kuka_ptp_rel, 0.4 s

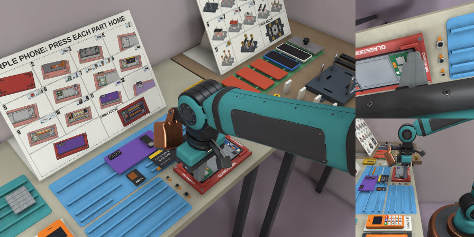R joints 23 -14 127 0 67 -2, 451 -167 24, 0 0 -100, 36 93 0, 0. Camera 264 336 702, 32 -66 -68, -90 -44 0

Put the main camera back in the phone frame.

PTP_REL {A1 -4.60, A2 -0.59, A3 -0.02, A4 -0.04, A5 0.61, A6 4.63}
